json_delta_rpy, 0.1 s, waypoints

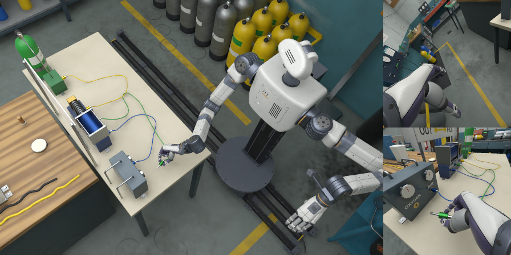R 631 -190 77, 63 12 -77, 18 -98 -1, 5, tips 15 33 124, 15 60 126, 7 45 62, -10 43 56, -22 41 50. L 401 419 318, 0 0 -100, -100 0 0, 96, tips 15 12 123, 21 -106 124, 4 -106 125, -13 -107 122, -28 -104 102. Base. Camera 965 287 1567, -35 -32 -88, -76 65 6

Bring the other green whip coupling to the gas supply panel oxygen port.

{"right": {"position": {"x": 20.1, "y": 1.7, "z": -5.1}, "rotation": {"roll": -0.3, "pitch": 0.1, "yaw": -6.7}, "grip": 0.00, "thumb": {"thumb_x": 2.1, "thumb_y": 12.0, "thumb_z": -4.0}, "index": {"index_x": 2.0, "index_y": -11.9, "index_z": -4.2}, "middle": {"middle_x": -0.1, "middle_y": 0.1, "middle_z": 0.4}, "ring": {"ring_x": -0.1, "ring_y": 0.1, "ring_z": -0.1}, "little": {"little_x": 0.3, "little_y": 0.0, "little_z": -0.1}}, "left": {"position": {"x": -0.3, "y": -0.2, "z": -0.5}, "rotation": {"roll": -0.1, "pitch": 0.0, "yaw": 0.0}}, "base": {"forward": 0.0, "left": -0.3, "turn_left": 0.0}}
